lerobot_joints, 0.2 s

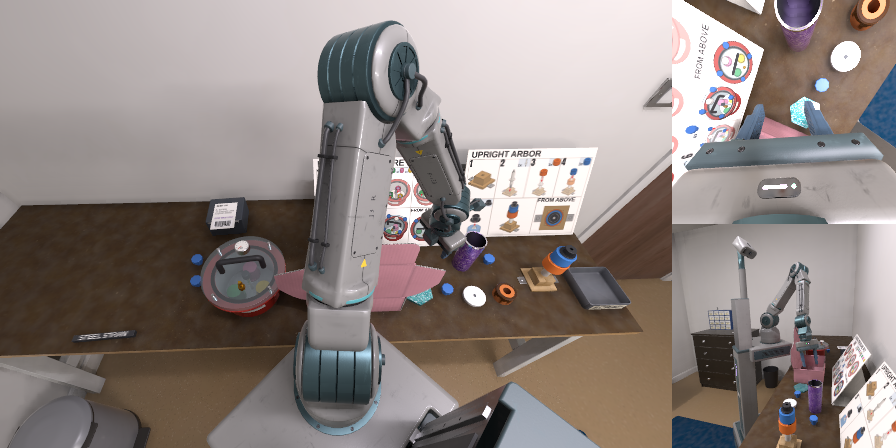R joints 50 33 -42 130 72 22 137, 104 -437 171, 2 -28 -96, -95 30 -10, 57. Torso joints 592. Base. Head -47 50. Camera -7 94 822, 43 -47 -77, -73 -68 1
{"j1.pos": 49.6, "j2.pos": 32.7, "j3.pos": -42.2, "j4.pos": 130.2, "j5.pos": 72.5, "j6.pos": 22.1, "j7.pos": 136.5, "grip.pos": 52, "t1.pos": 592.3, "forward.pos": 0.0, "left.pos": 0.0, "turn_left.pos": 0.0, "pan.pos": -46.9, "tilt.pos": 50.0}

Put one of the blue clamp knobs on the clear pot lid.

{"j1.pos": 54.7, "j2.pos": 45.0, "j3.pos": -46.4, "j4.pos": 122.9, "j5.pos": 68.2, "j6.pos": 34.0, "j7.pos": 154.4, "grip.pos": 52, "t1.pos": 592.3, "forward.pos": -0.1, "left.pos": 0.0, "turn_left.pos": 0.0, "pan.pos": -47.0, "tilt.pos": 50.0}
